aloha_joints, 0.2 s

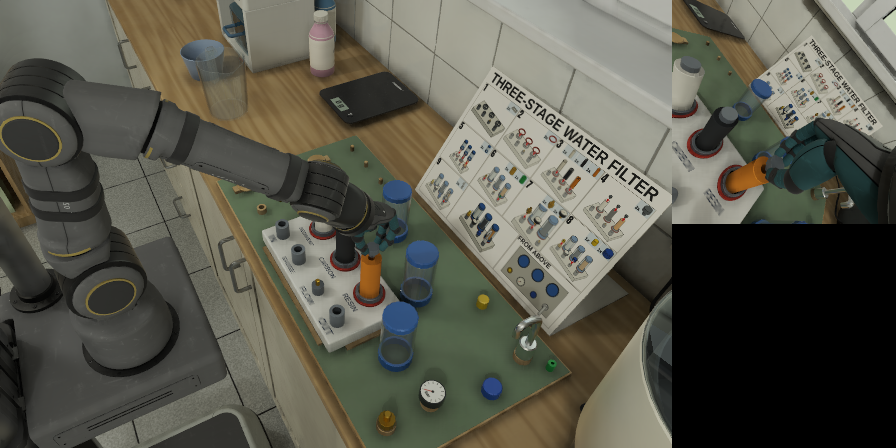R joints -6 -2 -28 124 37 31 -61, 445 -88 173, 0 0 -100, 98 18 0, 15, tips 14 26 104, 17 55 105, 3 53 105. Torso joints 573. Base. Camera 133 -571 822, 32 61 -72, 89 -46 -1
[-0.097, -0.037, -0.491, 2.163, 0.647, 0.542, -1.058, 0.19, 0.014, 0.026, 0.104, 0.017, 0.055, 0.105, 0.003, 0.053, 0.105, 0.573, 0.000, 0.000, 0.000]

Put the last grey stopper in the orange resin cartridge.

[-0.099, -0.036, -0.489, 2.168, 0.652, 0.535, -1.061, 0.00, 0.015, 0.038, 0.100, 0.017, 0.046, 0.102, 0.003, 0.049, 0.104, 0.573, 0.000, 0.000, 0.000]
